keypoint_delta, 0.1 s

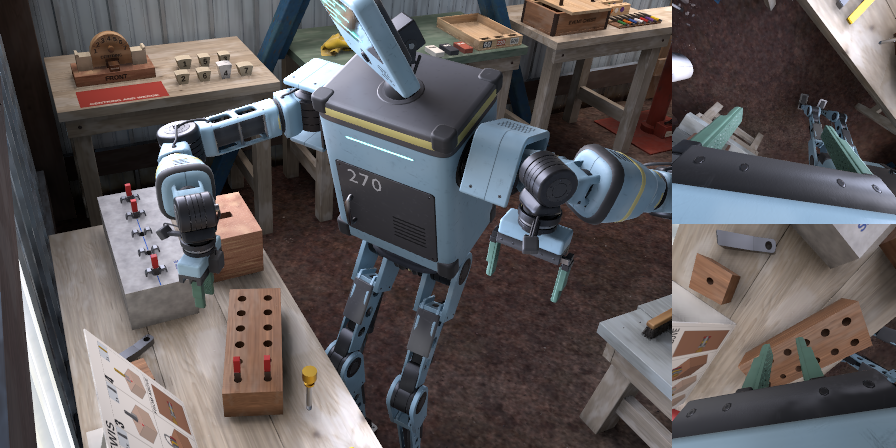R -244 910 1058, 1 100 0, 23 -1 97, 34. L 354 734 914, 0 100 0, -81 0 58, 110. Base. Camera 1095, 2 56 83, 100 -3 0

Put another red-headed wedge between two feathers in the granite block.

R529503457503500499492500501 L500500500500500500500500500 B500500500
